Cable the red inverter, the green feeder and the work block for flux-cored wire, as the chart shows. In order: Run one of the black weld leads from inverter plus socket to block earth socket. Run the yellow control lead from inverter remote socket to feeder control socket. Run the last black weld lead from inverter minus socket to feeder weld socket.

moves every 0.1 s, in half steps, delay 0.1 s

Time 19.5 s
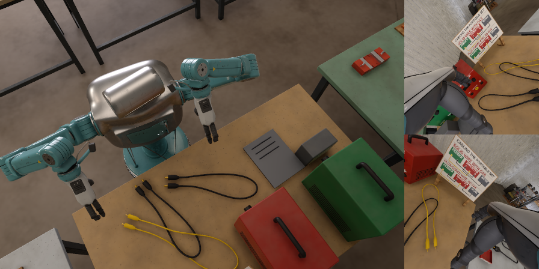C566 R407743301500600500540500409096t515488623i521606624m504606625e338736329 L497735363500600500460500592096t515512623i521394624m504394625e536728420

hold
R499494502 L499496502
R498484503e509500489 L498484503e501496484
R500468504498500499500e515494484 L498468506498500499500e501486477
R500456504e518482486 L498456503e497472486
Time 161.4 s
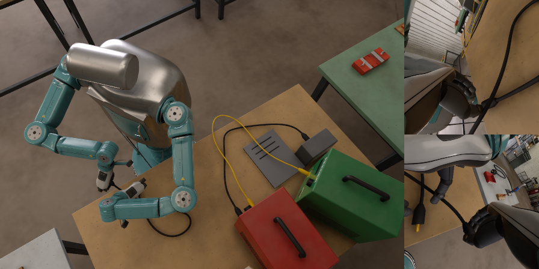C566 R394813336494597524455519412018t515536624i521570625m505569624e338761368 L422817327480593532425506435034t516477625i521429625m504428625e479766306

L495516504500522500500t499502500e472490496
L492520505500532500500e460492496
L492526505500536500500e453498499
L492530505500538500500e452494501
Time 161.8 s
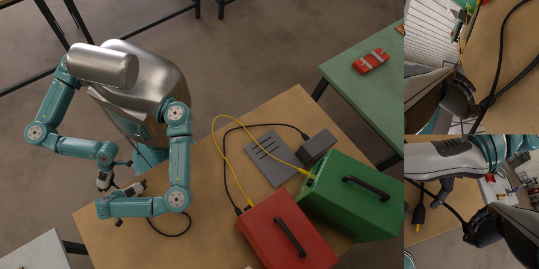C566 R394814336493597524455519413018t515536624i521570625m505569624e338761368 L421821328486592536414507449034t515477624i521429625m504428625e474765305

L492534505500530500500e458496502
L495538504500518500500e473506505
L497536501t498502500
L499530502
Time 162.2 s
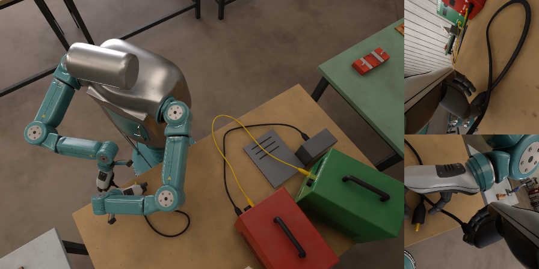C566 R394813336493597524455519412018t515536624i520570625m505569624e338761368 L421828329493592538406507465034t515477624i521429625m504428625e466764306

Rm500495500 L499520502
hold
L500504500t501501500
L502504501t502501500
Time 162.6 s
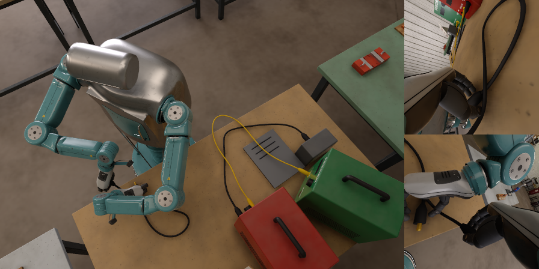C566 R394814336493597524455519412018t515536624i520570625m505569625e338761368 L420831329492592537406506465035t513478624i521429625m504428625e465766306

hold
Lt503500500
hold
hold
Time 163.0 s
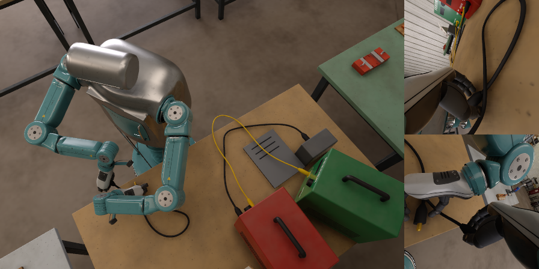C566 R394814336493597524455519412018t515536624i520570625m505569625e338761368 L420831329492592537406506465036t513479624i521429625m504428625e465766306

Lt504499500
hold
hold
hold
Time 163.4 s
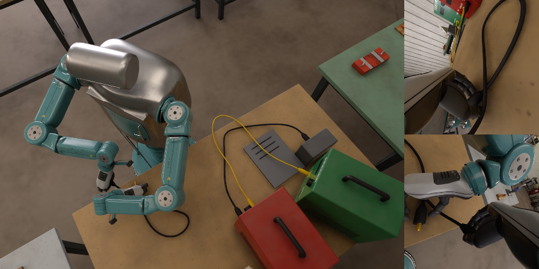C566 R394814336493597524455519412018t515536624i520570625m505569625e338761368 L420831329492592537406506466035t514479624i521429625m504428625e465766306

Lt504499501
Lt505498501
hold
hold
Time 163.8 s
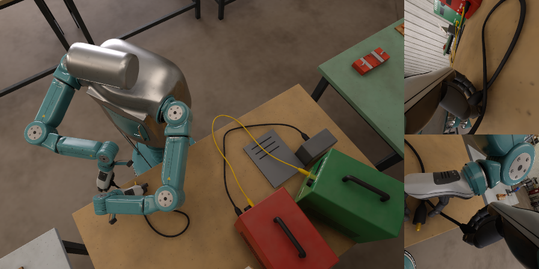C566 R394814336493597524455519412018t515536624i520570625m505569625e338761368 L420831329492592537406506466035t514478625i521429625m504428625e465766306

hold
hold
hold
Lt505499499
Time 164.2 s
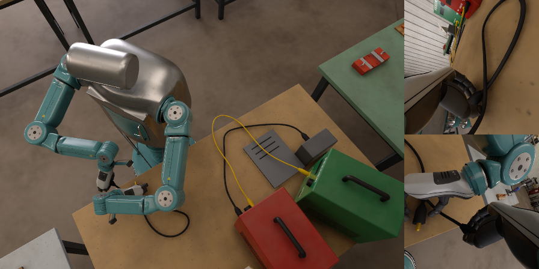C566 R394814336493597524455519412018t515536624i520570625m505569625e338761368 L420831329492592537406506466034t514478625i521429625m504428625e466766306

hold
hold
Lt505499500
hold
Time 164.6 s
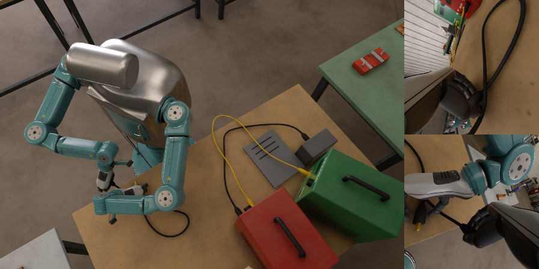C566 R394813336494597524455519412018t515536624i520570625m505569625e338761368 L420831329492592537406506466034t515478624i521429625m504428625e466766306

hold
hold
hold
hold
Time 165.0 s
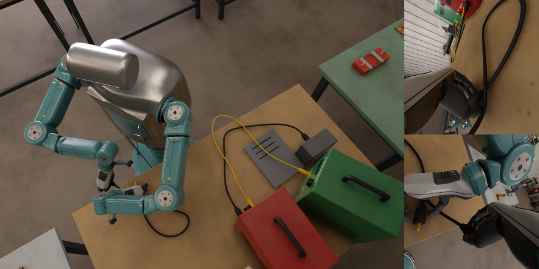C566 R394814336493597524455519412018t515536624i520570625m505569625e338761368 L420831329492592537406506466034t516478624i521429625m504428625e466766306

Lt504499501
hold
hold
hold
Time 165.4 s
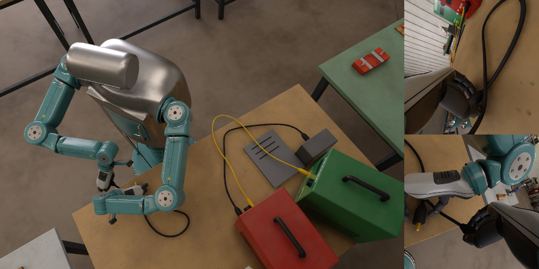C566 R394813336493597524455519412018t515536624i520570625m505569625e338761368 L420831329492592537406506466034t516477625i521429625m504428625e466766306

hold
Lt503500500
hold
hold
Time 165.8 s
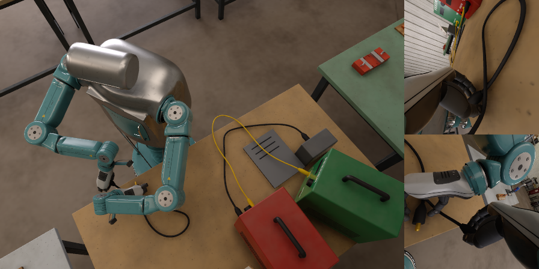C566 R394813336493597524455519412018t515536624i520570625m505569625e338761368 L420830329492592537406506466034t516477625i521429625m504428625e466766306

hold
Rt500518493
hold
Lt502497500i500501501m500502500
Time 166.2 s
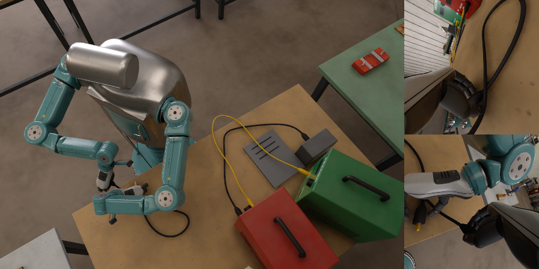C566 R394813336493597524455519412018t515536624i520570625m505569625e338761368 L420831329492592537406506466034t515477625i521429625m504428625e466766306

L500504500t500494500i500504501m500505500
Li500505500m500505500
L500504500t500494500i500507500m500505500
Lt501494500i500507500m500505500
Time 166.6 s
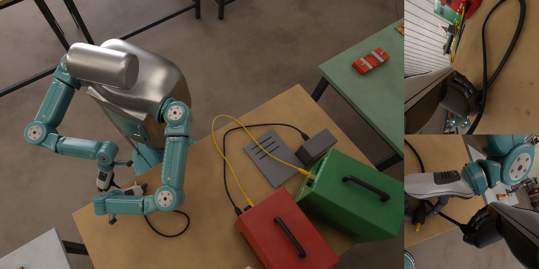C566 R394814336494597524455519412018t515536624i520570625m505569625e338761368 L420831329492592537406506465025t514473625i521433626m504433625e465766306

Li500506500m500505500
Lt502499499i500508499m500500499
Lt502495499i500505499m500502499
Lt503486496i500510497m500505498
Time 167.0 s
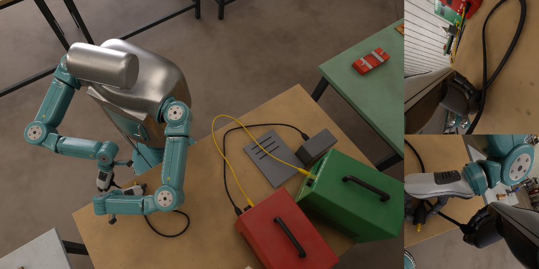C566 R394813336493597524455519412018t514536624i520570625m505569625e338761368 L420831329493592537406507466021t513472625i521437626m504435625e465766306

Lt503478494i500514495m501508498
Lt504475492i499516494m501508497
hold
Rm500494498 Lm500508497
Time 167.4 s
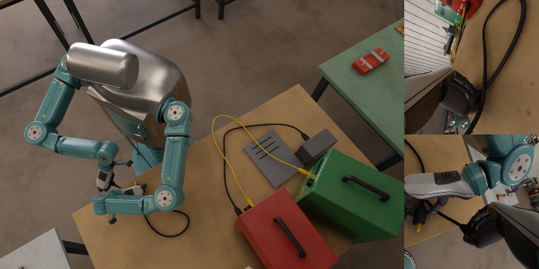C566 R394813336493597524455519412018t514536624i520570625m505569625e338761368 L420831329493592537406507466018t514470625i521438626m504436625e465766306

hold
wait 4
L500502500
R496492500500496500500 L500490500
R490486501499490502500e486476500 L501472498
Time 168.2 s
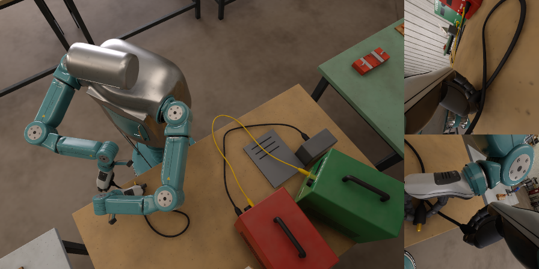C566 R394813336494597524455519412018t514536624i520570625m505569625e338761368 L420831329493592537406507466018t513470625i520439626m504437625e465766306

R485480502496488502500e481464500 L499450497496492500500
R485480502495486504500e480464502 L498436496490484501500
R482476503497484505500e481466504 L497438493483476504500
R479472503497482505500 L495446492481472504500
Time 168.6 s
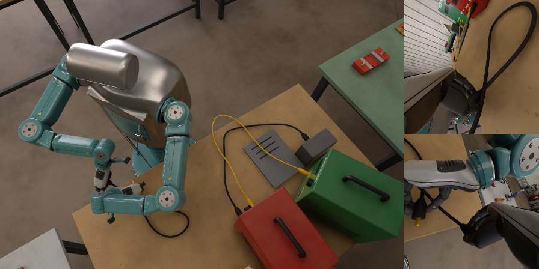C566 R391810336490597521462516409018t514536624i520570625m505569625e335755368 L420822328490594534408505460018t514470625i520439626m504437625e468762305

R476470504497480505500 L495452492481470504500
R475470503498478506500 L494454491481468504500
R476470504498478506500 L494454491480468506500
R476470504497478505500 L495454490478468505500
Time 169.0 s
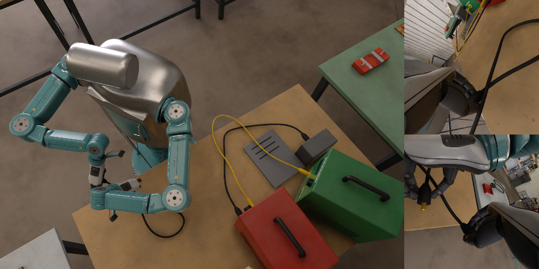C566 R386804336483597517475512404018t515536624i520570625m505569625e329749370 L418811326481597517419494442018t513470625i520439626m504437625e474755303

R475470503497480505500 L495454490478468505500e521462497
R475470503497480505500 L494454491481468504500
R476470504496480507500 L494456491482468505500
R475468506496478507500 L494456491484466507500
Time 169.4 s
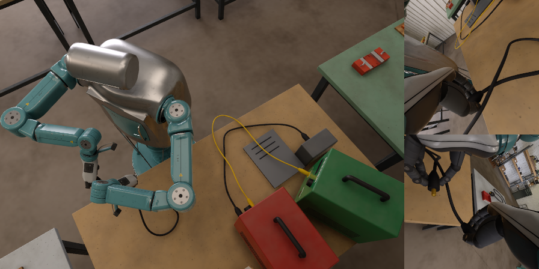C566 R381798336478597511489509401018t516537624i520571625m505569625e323745374 L417802324476597497434481427018t512470625i520439626m504437625e478748303

R475466506498478506500 L494456491486466508500
R472466506498480506500 L493458489487464509500
R472464506496480507500 L493460489489464510500
R472464506496478507500t497516494m500493497 L495460490492464509500
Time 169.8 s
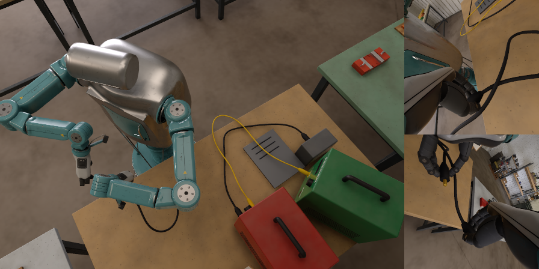C566 R376790337473596504504506400018t517537624i520571625m505569625e317740379 L415793322474594480455470416018t511470624i520439626m504436625e482743303

R474464507498478506500 L494460491494464510500
R472462506498478506500 L493460489494462510500e526474504
R472462506497480508500 L493460489493462512500
R471462508496480507500t494515494 L495460490494462513500
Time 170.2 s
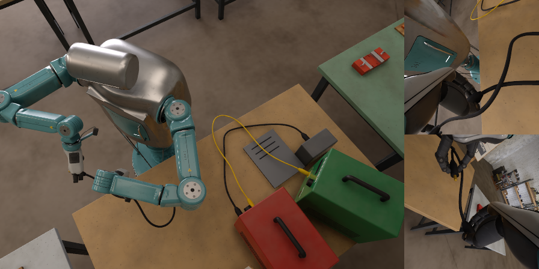C566 R370782338469595497519503402018t519538624i520572625m504568625e310735386 L413784319473591468480463409018t510470624i520439626m504435625e486739304

R471462508497478505500 L495462490495464511500
R471462508498478506500 L493462489494464510500
R471462508498478506500t493515494 L491462487495462511500
R472464506497478508500 L494460487497462512500
